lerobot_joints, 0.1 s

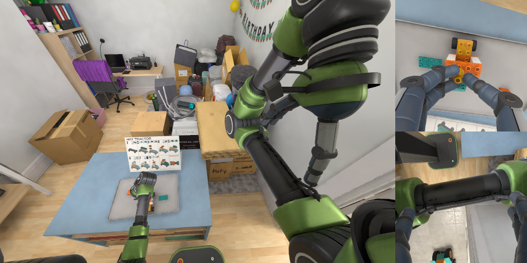R joints -5 79 127 -3 115 2, 275 -199 1592, 0 0 -100, 100 0 0, 126, tips 0 -75 146, 12 74 147, -12 74 147. L joints 1 -3 100 -40 -99 -89, 434 294 928, 0 0 -100, -12 99 0, 4, tips 0 10 145, 12 -11 146, -12 -11 146. Torso joints 785. Base. Camera 115 -6 1794, 71 -6 -70, -8 -100 0
{"right_j1.pos": -4.7, "right_j2.pos": 78.6, "right_j3.pos": 126.6, "right_j4.pos": -3.3, "right_j5.pos": 114.8, "right_j6.pos": 2.2, "right_grip.pos": 100, "right_thumb_x.pos": 0.0, "right_thumb_y.pos": -74.8, "right_thumb_z.pos": 145.6, "right_index_x.pos": 11.5, "right_index_y.pos": 73.6, "right_index_z.pos": 146.7, "right_middle_x.pos": -11.5, "right_middle_y.pos": 73.6, "right_middle_z.pos": 146.7, "left_j1.pos": 0.6, "left_j2.pos": -3.2, "left_j3.pos": 99.7, "left_j4.pos": -40.3, "left_j5.pos": -99.3, "left_j6.pos": -89.4, "left_grip.pos": 3, "left_thumb_x.pos": 0.0, "left_thumb_y.pos": 10.5, "left_thumb_z.pos": 144.7, "left_index_x.pos": 11.5, "left_index_y.pos": -10.7, "left_index_z.pos": 145.7, "left_middle_x.pos": -11.5, "left_middle_y.pos": -10.7, "left_middle_z.pos": 146.4, "t1.pos": 784.7, "forward.pos": 0.0, "left.pos": 0.0, "turn_left.pos": 0.0}

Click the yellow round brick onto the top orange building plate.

{"right_j1.pos": -4.7, "right_j2.pos": 78.5, "right_j3.pos": 126.6, "right_j4.pos": -3.3, "right_j5.pos": 114.9, "right_j6.pos": 2.2, "right_grip.pos": 100, "right_thumb_x.pos": 0.0, "right_thumb_y.pos": -74.8, "right_thumb_z.pos": 145.6, "right_index_x.pos": 11.5, "right_index_y.pos": 73.6, "right_index_z.pos": 146.8, "right_middle_x.pos": -11.5, "right_middle_y.pos": 73.6, "right_middle_z.pos": 146.8, "left_j1.pos": 0.3, "left_j2.pos": -3.5, "left_j3.pos": 99.8, "left_j4.pos": -40.2, "left_j5.pos": -98.4, "left_j6.pos": -89.9, "left_grip.pos": 0, "left_thumb_x.pos": 0.0, "left_thumb_y.pos": 3.3, "left_thumb_z.pos": 141.7, "left_index_x.pos": 11.5, "left_index_y.pos": -5.9, "left_index_z.pos": 143.8, "left_middle_x.pos": -11.5, "left_middle_y.pos": -2.9, "left_middle_z.pos": 143.4, "t1.pos": 784.7, "forward.pos": 0.0, "left.pos": -0.1, "turn_left.pos": 0.0}
